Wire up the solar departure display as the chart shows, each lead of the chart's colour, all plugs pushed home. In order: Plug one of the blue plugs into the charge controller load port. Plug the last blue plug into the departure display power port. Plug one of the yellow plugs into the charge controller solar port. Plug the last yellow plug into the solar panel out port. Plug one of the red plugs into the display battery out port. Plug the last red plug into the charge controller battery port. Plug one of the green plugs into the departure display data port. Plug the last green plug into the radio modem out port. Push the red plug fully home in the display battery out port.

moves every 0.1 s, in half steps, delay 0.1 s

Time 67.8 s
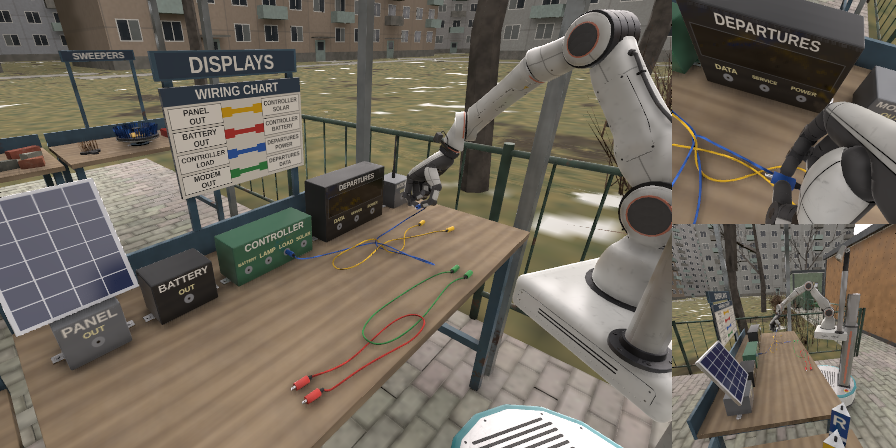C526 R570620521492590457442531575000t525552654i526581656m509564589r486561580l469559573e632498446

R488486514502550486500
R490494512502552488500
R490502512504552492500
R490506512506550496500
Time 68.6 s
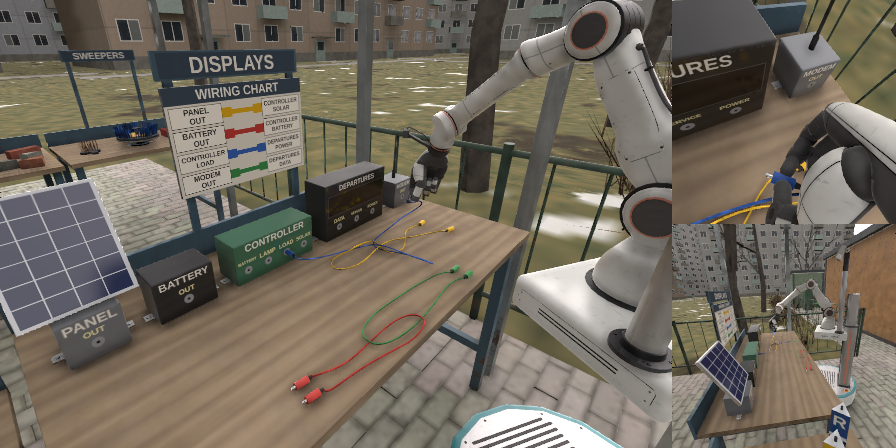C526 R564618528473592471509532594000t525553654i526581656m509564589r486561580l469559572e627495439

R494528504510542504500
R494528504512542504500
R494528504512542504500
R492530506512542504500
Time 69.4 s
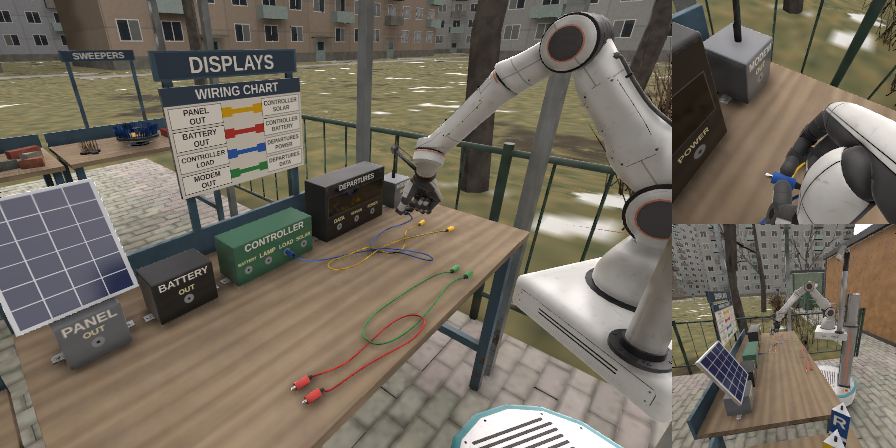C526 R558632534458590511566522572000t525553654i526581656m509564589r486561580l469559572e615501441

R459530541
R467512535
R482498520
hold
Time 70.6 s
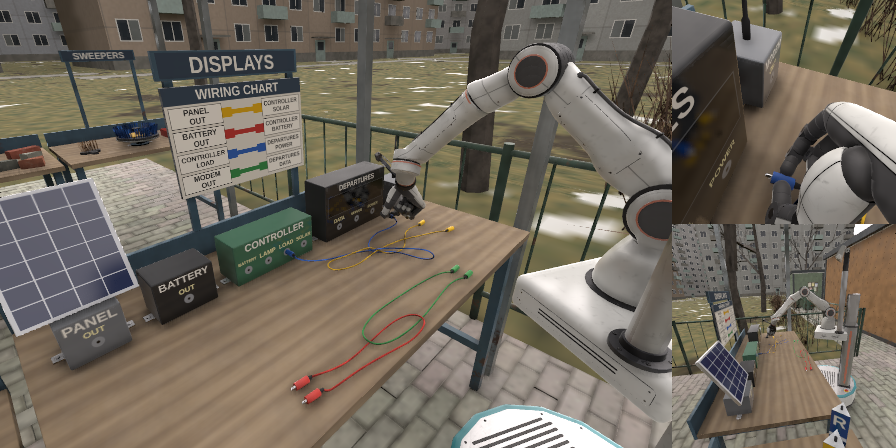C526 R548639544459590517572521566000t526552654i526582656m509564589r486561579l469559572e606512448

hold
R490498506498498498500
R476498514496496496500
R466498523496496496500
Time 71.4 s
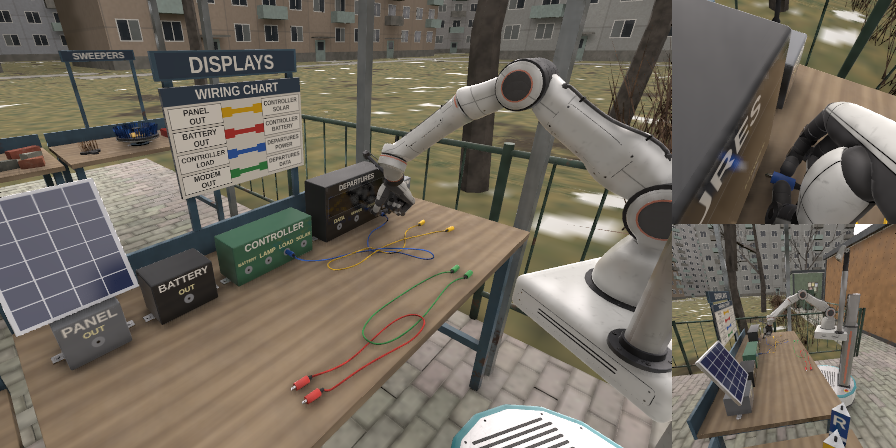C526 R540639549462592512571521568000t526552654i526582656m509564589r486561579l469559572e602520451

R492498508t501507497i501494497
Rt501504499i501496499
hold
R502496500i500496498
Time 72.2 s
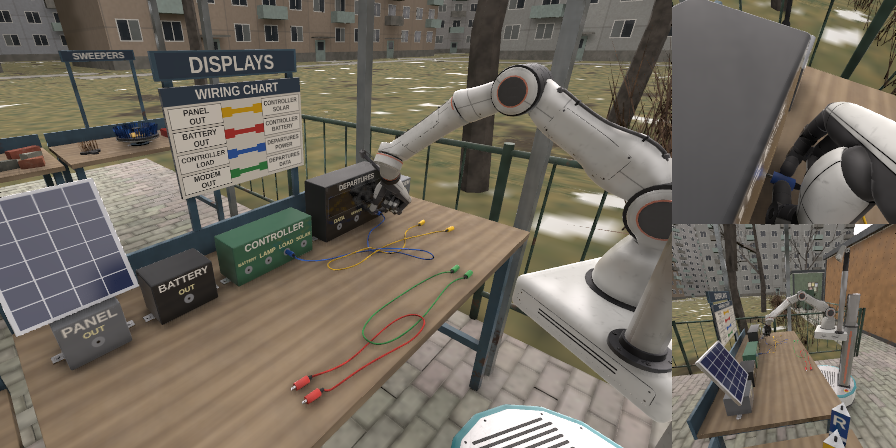C526 R538639552461592512570521568000t526552654i526582656m509564589r486561580l469559572e601522452

R496496504t502512494i502488494
R496496504t503515493i503486493r500500499
R496496504t503517491i503484491m500500499l500500499
R494496504t504520490i504482490
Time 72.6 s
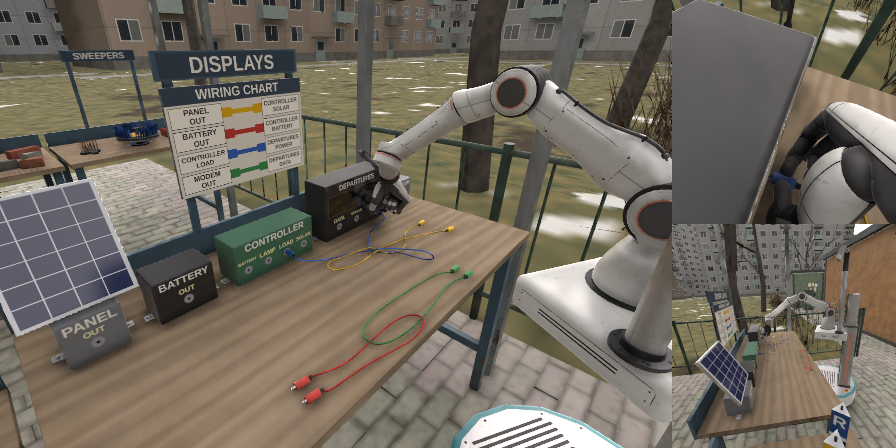C526 R537639552462592512571521568000t525553654i526581656m509564590r485561580l469559573e601523453

R494496506t504522488i504480488
R492496506t504524487i503477486
R492494506t505524486i501477484
R494496506i503477485
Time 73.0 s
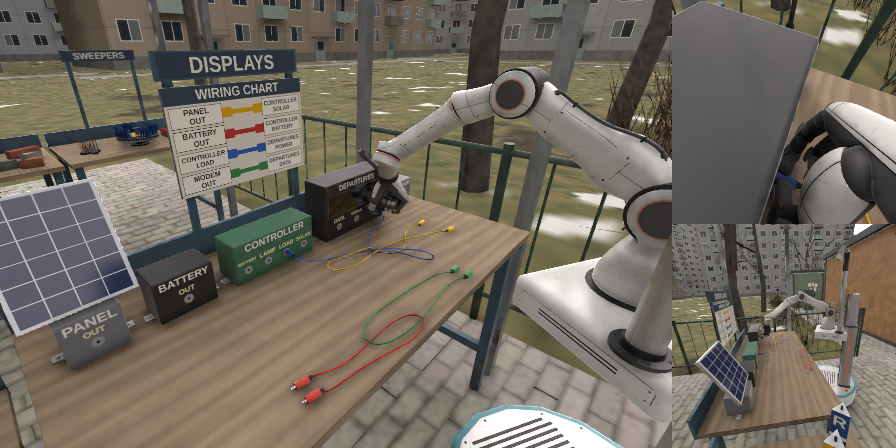C526 R536639553462592512571521568000t523553654i528581657m509564589r485561580l468559572e601523453

R492496506
hold
R494496506
R492496506
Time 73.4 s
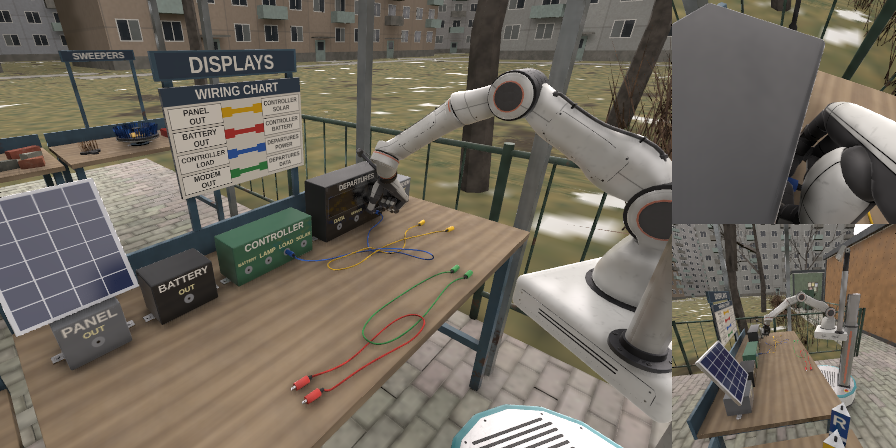C526 R535639554462592512571521568000t523553654i526581656m509564589r485561580l468559572e600524453

hold
R492494506
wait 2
R498496502500500500500t504512494i502488494
R502498500t501500500i500499500
R502498498t500499500i500501500
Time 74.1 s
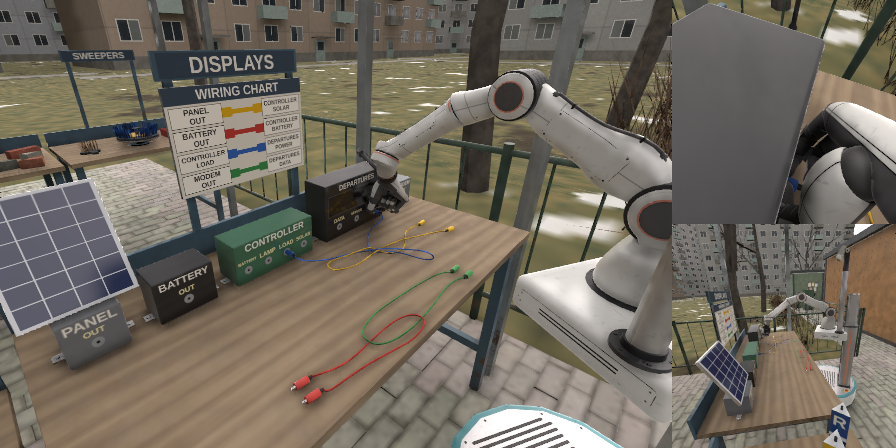C526 R535639554461592512571521567000t523553654i526581656m509564589r485561580l468559572e600524453

R502496498t500498500i500502500
R510482494t500498500i500502500
R522464490500502500500t500497500i500503500
R536446483500506500500t501494500i499505500m500499506r500497504l501498504
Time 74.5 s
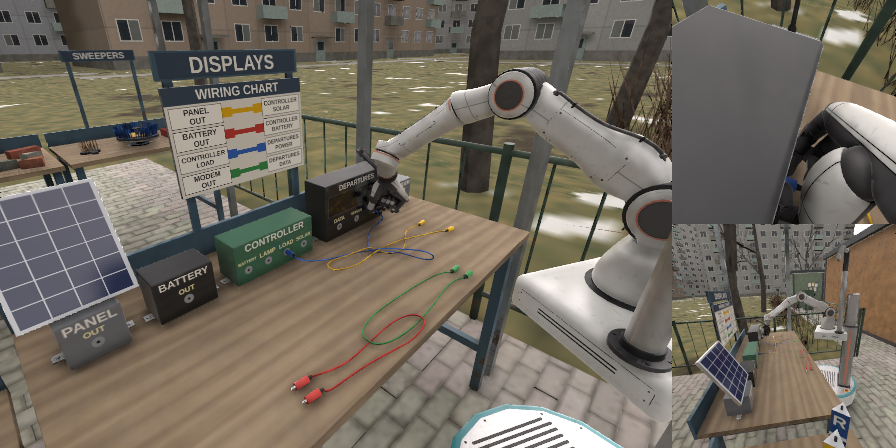C526 R536638554461592512571521568001t522551654i526583657m509564589r485561580l468559572e601523453

R548440477500514498500m500499508r501496505
R555450469502534494500m500500508r500498509l501498508
R557470465502552490500m500500508r500499507
R555482463502560490500t501499501m500500503r500499505l500500504
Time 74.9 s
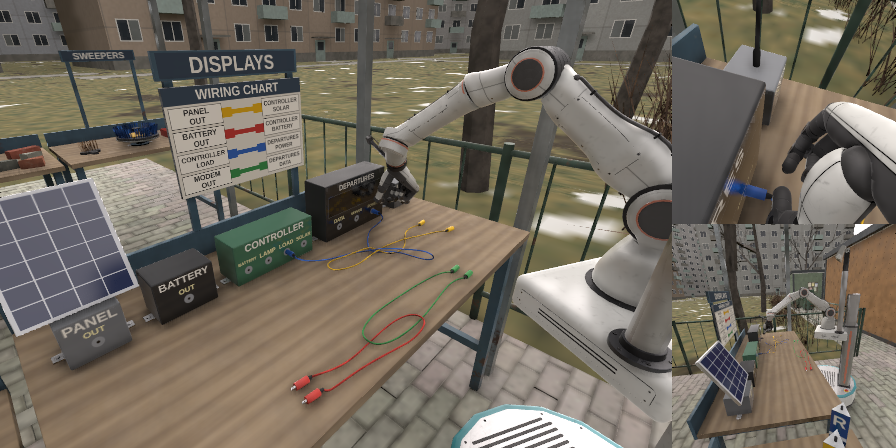C526 R544627550463592516576520561009t523546654i525588657m509563596r486557584l469557576e605513448

R555484465502560490500m499500503r500500503l501500502
R557488467500560488500t501500500m499500503r500500503l501500502
R557494467500562488500l501500502
R555502467502564490500m500500503r500500502l500499502
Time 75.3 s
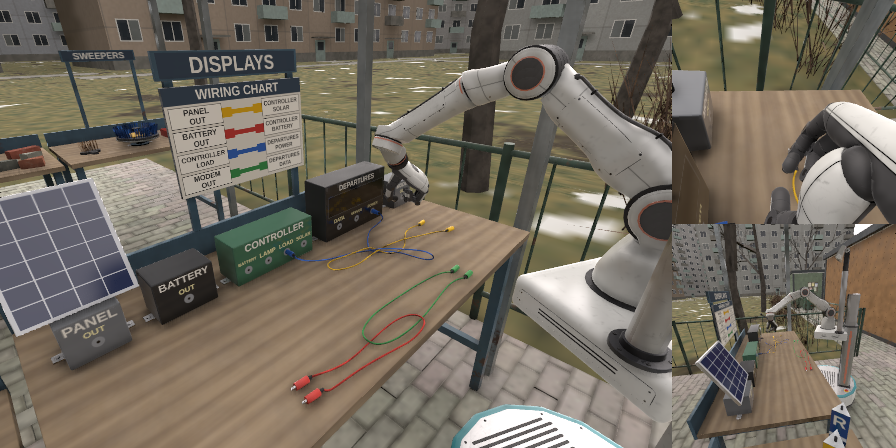C526 R558623542481593531597513518010t524545655i525589657m509563602r486557592l470556582e603513446

R555510467502562490500m500500502
R555520467502562488500m500500502
R557526469502562488500
R557534469502562490500m500500501
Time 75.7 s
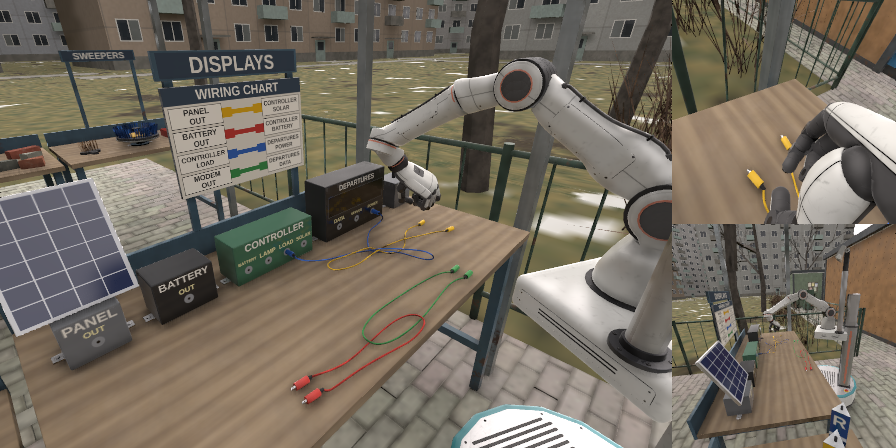C526 R570624536500593536597508478010t525545655i525589657m509562604r486557594l469555584e600520450

R557538471500562490500
R556538473500558490500
R552536475502552492500
R540528479502542494500
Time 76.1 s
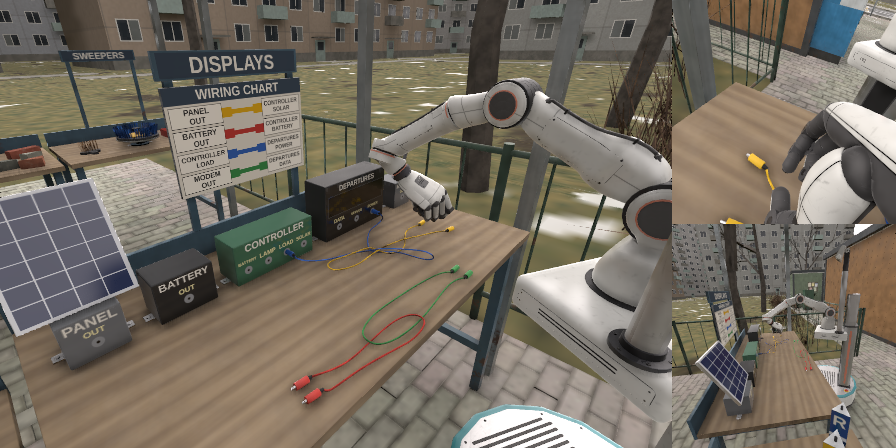C526 R583631530523592532578502437010t525545655i525589657m509562605r486557594l469555584e600530457

R526516488500526496500
R514506494500514498500
hold
hold
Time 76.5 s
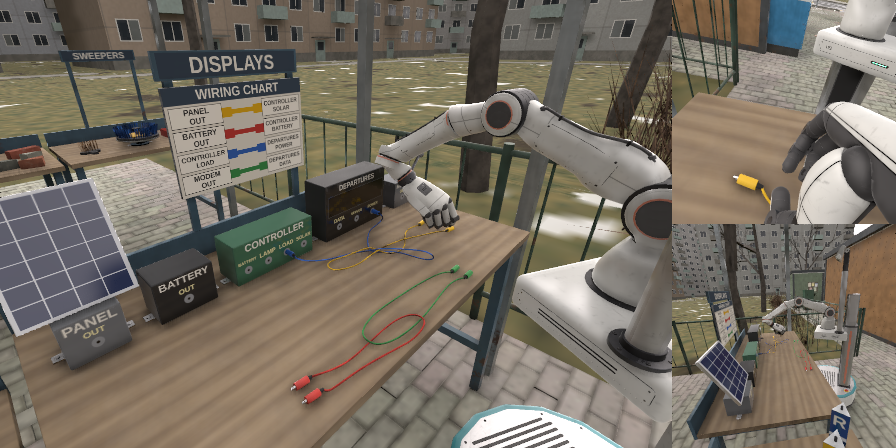C526 R590636526535590525558500418010t525545655i525589657m509562605r486557594l469555584e602535461

hold
R512506504
R524514510
R540524517498498502500
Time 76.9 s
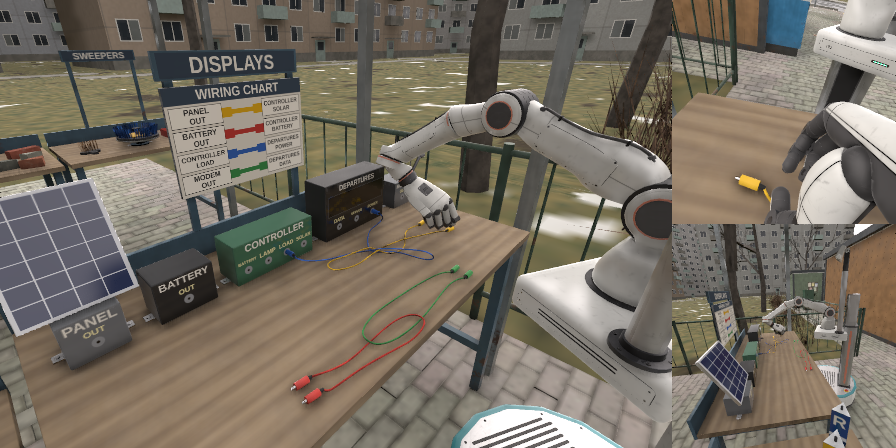C526 R592637527535590525558500418010t525545655i525589657m509562605r486557594l469555584e602535462

R548530521
R546536519
R532534513
R516528508
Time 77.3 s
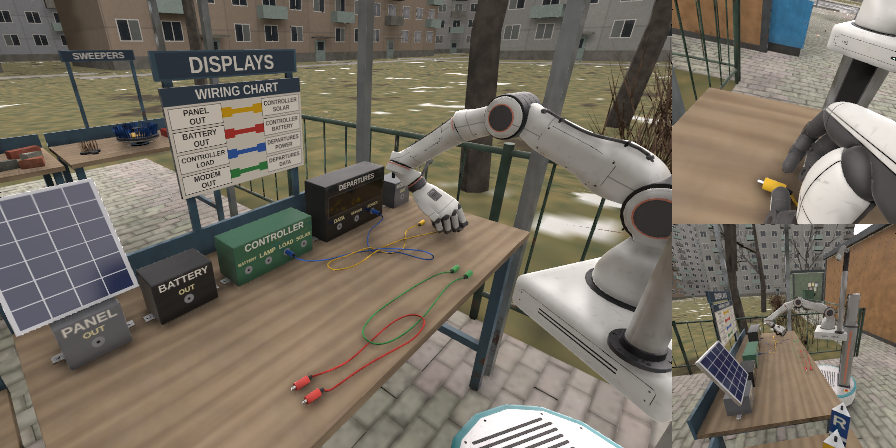C526 R601645531534591524558500419010t525545655i525589657m509562605r486557594l469555584e605537465

R506522502
hold
R502504498
hold
hold
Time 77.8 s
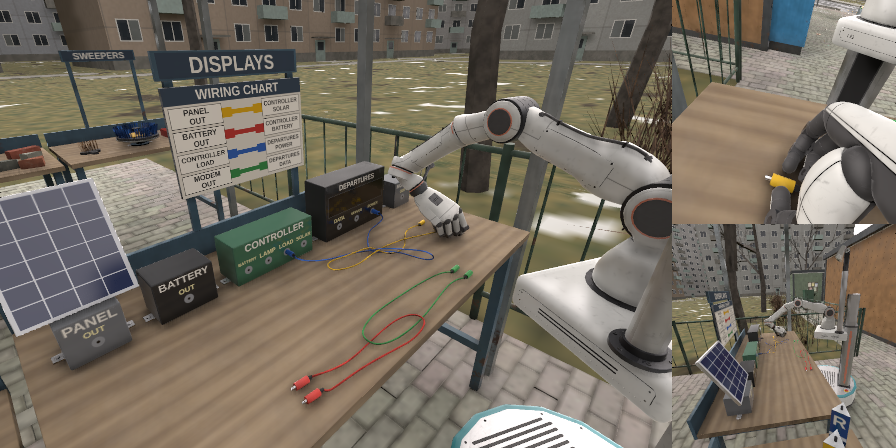C526 R602648532534591525558500419009t525545654i525589656m509562605r486557594l469555584e606540467

Rt499504501i500495501
hold
Ri500495500
Rt500503500i501495500
Ri501495500
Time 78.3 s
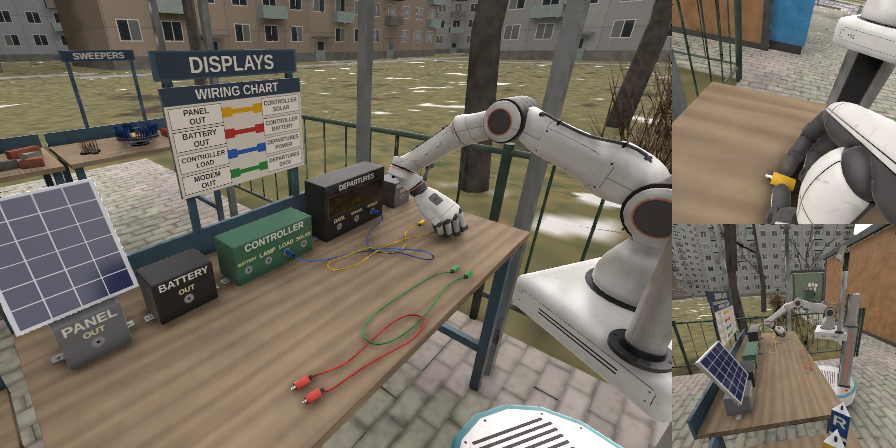C526 R602648532534591525558500419004t525548654i525585657m509562605r486557594l469555584e606540466

Rt499503500i500495500
Rt499500499i500499499r500500499
Rt500504498i501496497m500500496r500501496l501501497
Rt500508497i501493496r500500496l501501496
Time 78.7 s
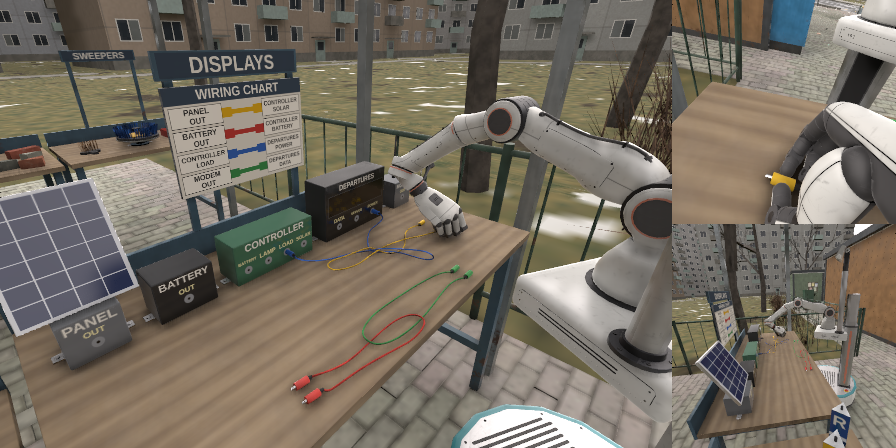C526 R602648532534591525558500419001t525549654i526581656m509562605r486557593l469555584e606540466

Rt500508497i501492496m500500495r500500496
R504496496t500509497m500500495r500500496l501501496
R502482496i501492497r500500496
R502468498t500507498i501493498m500500496r500501496l501501497
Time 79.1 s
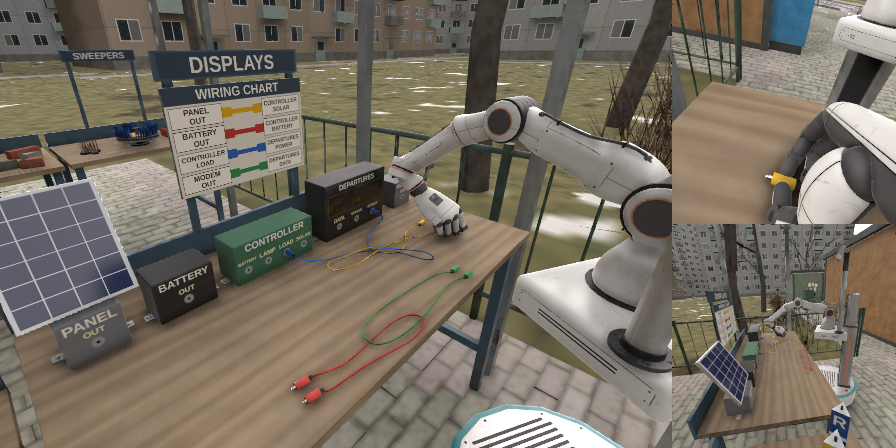C526 R602648532534591525558500419000t525550653i526580656m509562599r486557588l470557580e606540466

R500456498t501503499i501496498m500500496r500501496l500501497
R502454498i501497498m500500496r500501496l500501497
R502452500t501503499m500500496r499501496l500501497
R502462500m500501496l500501497
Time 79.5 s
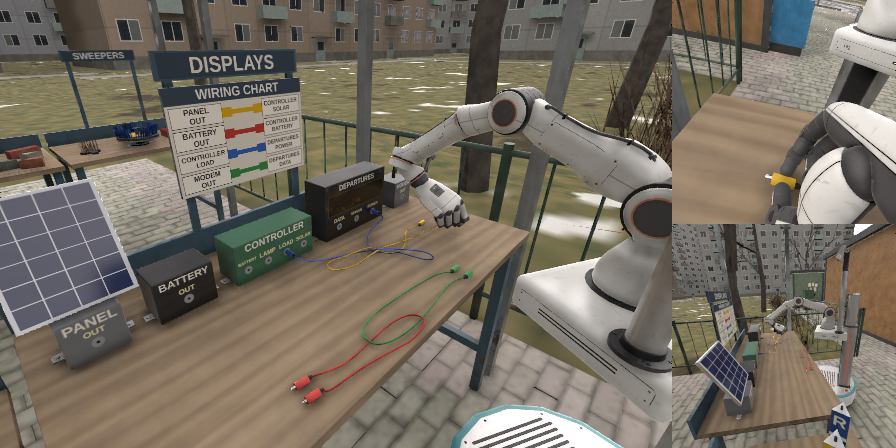C526 R602640532534591525558500419000t525550654i526581656m509562594r486558583l470558575e607535465

Rt500504499i500495498r499502498
R502496498t501505498i501494497m500502498
Rt500503499i500496499r500502499
hold
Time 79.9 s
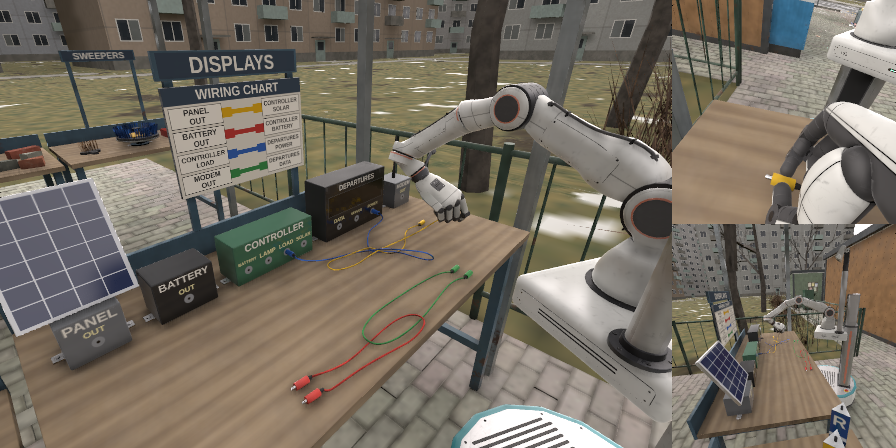C526 R602635532534591524558500419001t525550654i526580656m509564589r486560580l469559572e607532464

hold
R488494490500492502500t501505499i501495498
R470488479500484502500
R445478463500474504500t501505498
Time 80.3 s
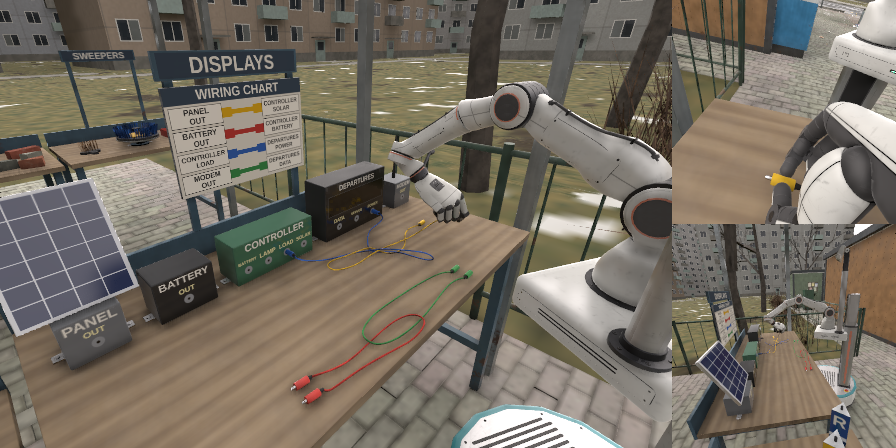C526 R600635531532591526562500421001t525550655i526580657m509564589r486561580l469559572e607531463

R425474451500464506500t501506497i501493496
R411468444500456506500t501505498i501494497
R403466438500452506500t500506498
R401466438500452508500t501507497i502493496
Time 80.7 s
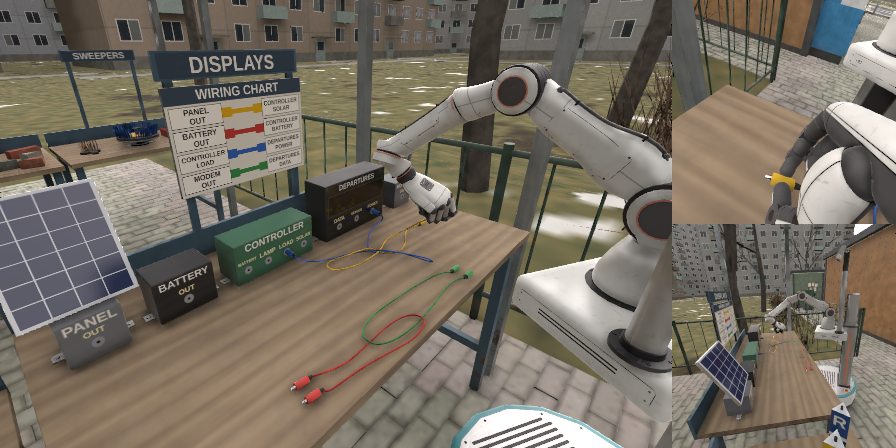C526 R582629521521592534581503442001t525550654i526580657m509564589r486561580l469559572e601522452

R403470440500454508500t501508497i502492496
R401476438498452508500t501509496i501491495
R401484438498452508500i501490495
R401490440500452508500
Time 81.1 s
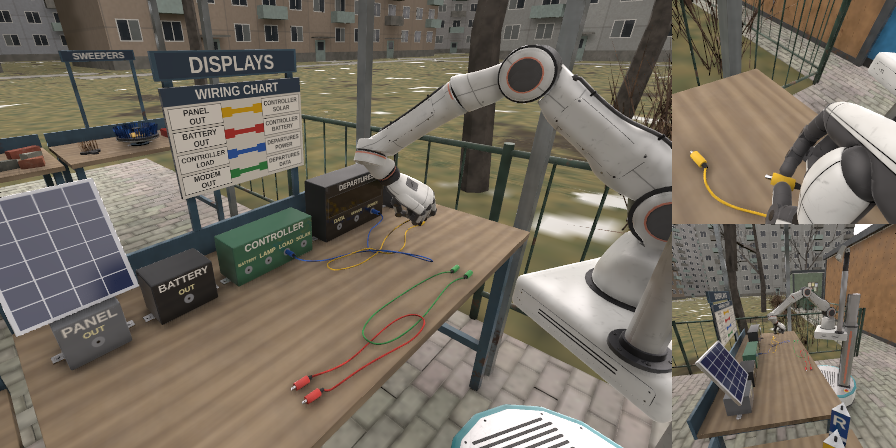C526 R559624508503593538596507475000t525551654i526580657m509564589r486561580l469559572e596513437

R399496440500450508500
R401504440498450508500
R399510440498450510500
R399518442500450510500
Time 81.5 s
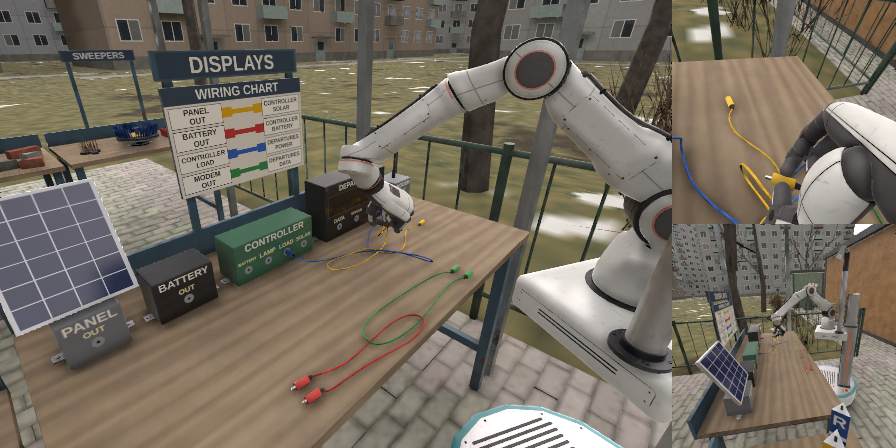C526 R538624496487592536599511507000t525551654i526580657m509564589r486561580l469559572e592510426

R401524444500450510500
R403526446498452510500
R403526448498454510500
R403530454500454508500
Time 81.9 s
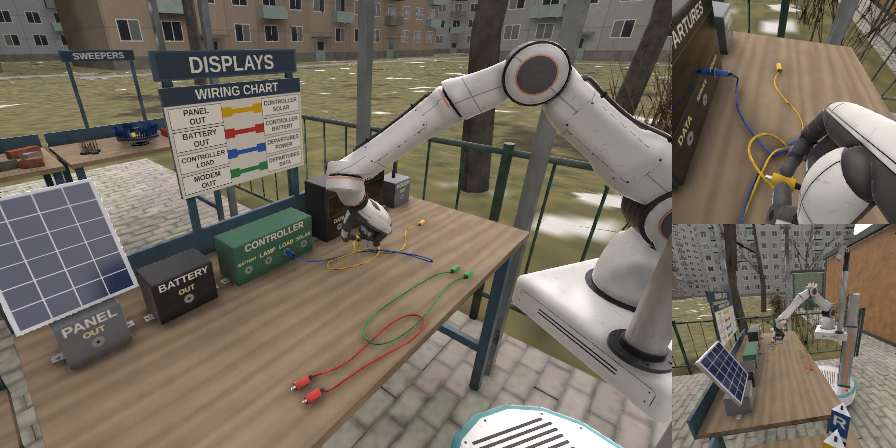C526 R511630482468591526587517546000t525551654i526580657m509564589r486561580l469559572e588511418

R407534466500460508500
R422536497498474508500
R441536529498488506500
R457524541
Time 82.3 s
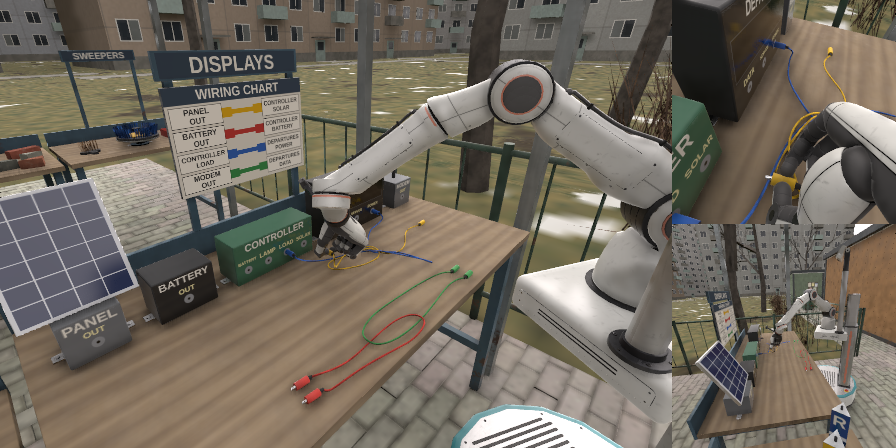C526 R492637477460590517573520566000t525551654i526580657m509564589r486561580l469559572e581519416

R469508537500498502500
R486498522
R498498508
Rt502508497i502492496
